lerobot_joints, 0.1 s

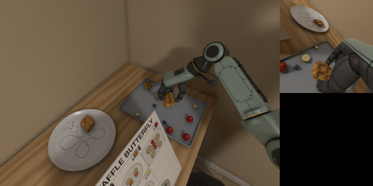R joints 10 -1 110 33 -91 -53, 496 50 101, -4 3 -100, 64 77 0, 31, tips 20 21 148, 20 90 150, 8 53 78, -13 50 70. Torso joints 795. Base. Camera 217 390 593, 57 -36 -74, -52 -85 2
{"j1.pos": 10.1, "j2.pos": -0.7, "j3.pos": 110.0, "j4.pos": 32.9, "j5.pos": -90.9, "j6.pos": -53.2, "grip.pos": 27, "thumb_x.pos": 19.6, "thumb_y.pos": 21.3, "thumb_z.pos": 148.2, "index_x.pos": 19.8, "index_y.pos": 89.8, "index_z.pos": 149.8, "middle_x.pos": 7.9, "middle_y.pos": 53.2, "middle_z.pos": 78.1, "ring_x.pos": -13.5, "ring_y.pos": 50.2, "ring_z.pos": 69.6, "t1.pos": 795.1, "forward.pos": 0.0, "left.pos": 0.0, "turn_left.pos": 0.0}

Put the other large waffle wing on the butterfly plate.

{"j1.pos": 10.1, "j2.pos": -0.8, "j3.pos": 109.1, "j4.pos": 32.9, "j5.pos": -90.1, "j6.pos": -53.8, "grip.pos": 14, "thumb_x.pos": 19.8, "thumb_y.pos": 27.3, "thumb_z.pos": 147.4, "index_x.pos": 20.5, "index_y.pos": 83.7, "index_z.pos": 149.0, "middle_x.pos": 7.9, "middle_y.pos": 53.3, "middle_z.pos": 78.1, "ring_x.pos": -13.5, "ring_y.pos": 50.2, "ring_z.pos": 69.5, "t1.pos": 820.2, "forward.pos": 0.0, "left.pos": 0.0, "turn_left.pos": 0.0}
